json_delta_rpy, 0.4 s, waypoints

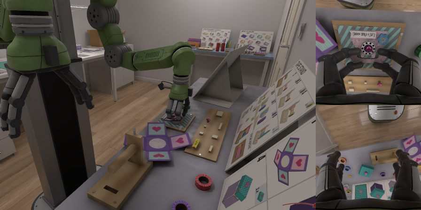R 397 -230 1007, 0 0 -100, 0 100 0, 126, tips 18 -74 147, 18 74 147, -18 74 147, -18 -74 147. L 428 227 818, 0 0 -100, -19 98 0, 34, tips 18 26 131, 18 -24 131, -18 -19 130, -18 19 130. Base. Camera 770 -382 1186, -54 74 -41, 80 60 3

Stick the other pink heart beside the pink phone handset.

{"right": {"position": {"x": 0.3, "y": 0.5, "z": 0.0}}, "left": {"position": {"x": 30.4, "y": 16.6, "z": 26.5}, "rotation": {"roll": 0.0, "pitch": 0.4, "yaw": -0.1}, "grip": 0.21, "thumb": {"thumb_x": 0.0, "thumb_y": -4.8, "thumb_z": 0.0}, "index": {"index_x": 0.0, "index_y": 2.0, "index_z": 0.0}, "middle": {"middle_x": 0.0, "middle_y": -1.8, "middle_z": 0.5}, "ring": {"ring_x": 0.0, "ring_y": 1.8, "ring_z": 0.5}}, "base": {"forward": 0.1, "left": -0.2, "turn_left": 0.0}}
